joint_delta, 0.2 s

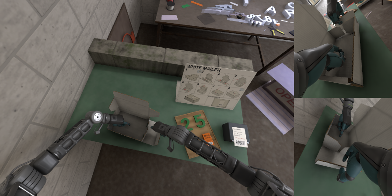R joints 0 37 -49 108 24 -44 0, 343 -86 909, -1 -2 -100, 64 77 -2, 16, tips 16 20 106, 19 58 108, 6 44 74, -10 40 66. L joints 22 38 -56 78 83 -48 -73, 424 166 870, 0 0 -100, -8 100 0, 0, tips 33 -78 95, 29 -110 122, 5 -40 64, -10 -38 59. Torso joints 597. Base. Head -5 66. Camera 220 -5 1738, 41 -4 -91, -9 -100 0

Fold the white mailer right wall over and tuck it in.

R505516489501524520474498t500500500i500495500m500500500r500500500 L504494481497456507535500t500499500i497508503m500500500r500500500 T499
